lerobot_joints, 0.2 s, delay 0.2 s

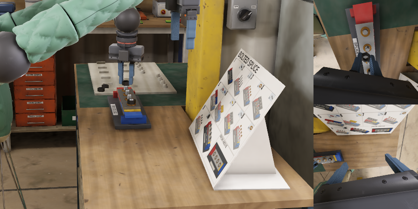R joints 162 73 -134 87 -74 116 -169, 605 -713 331, 0 0 -100, 0 -100 0, 110. L joints 116 0 -95 98 -64 82 158, 553 -300 114, 0 1 -100, 89 -46 -1, 23. Torso joints 478. Camera 164 -1978 581, 27 91 -30, 96 -28 3
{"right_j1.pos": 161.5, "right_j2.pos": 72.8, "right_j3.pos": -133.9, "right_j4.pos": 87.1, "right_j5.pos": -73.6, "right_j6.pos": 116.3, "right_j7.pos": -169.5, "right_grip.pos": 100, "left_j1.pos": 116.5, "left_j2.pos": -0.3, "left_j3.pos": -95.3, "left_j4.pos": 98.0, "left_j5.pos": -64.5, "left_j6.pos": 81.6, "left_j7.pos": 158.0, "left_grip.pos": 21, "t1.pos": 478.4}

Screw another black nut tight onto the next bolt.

{"right_j1.pos": 161.5, "right_j2.pos": 72.7, "right_j3.pos": -133.8, "right_j4.pos": 87.2, "right_j5.pos": -73.5, "right_j6.pos": 116.3, "right_j7.pos": -169.3, "right_grip.pos": 100, "left_j1.pos": 116.5, "left_j2.pos": -4.7, "left_j3.pos": -95.9, "left_j4.pos": 93.3, "left_j5.pos": -64.3, "left_j6.pos": 80.8, "left_j7.pos": 161.9, "left_grip.pos": 0, "t1.pos": 478.5}
